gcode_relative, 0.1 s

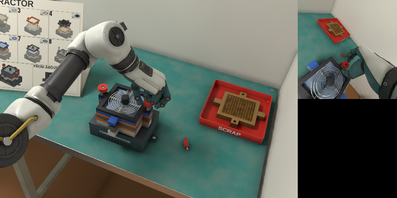R 451 -525 146, 0 0 -100, 33 -94 0, 31, tips 15 24 124, 23 69 125, 6 70 125, -9 41 58, -22 41 53. Base. Camera -126 -735 733, 68 25 -69, 39 -92 6

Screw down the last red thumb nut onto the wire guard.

G91 G1 X-0.4 Y0.3 Z-0.3 A-0.1 B0.0 C11.9 S35.3
M100 (ring) -0.5 0.9 1.7
M100 (little) 0.0 0.5 1.2
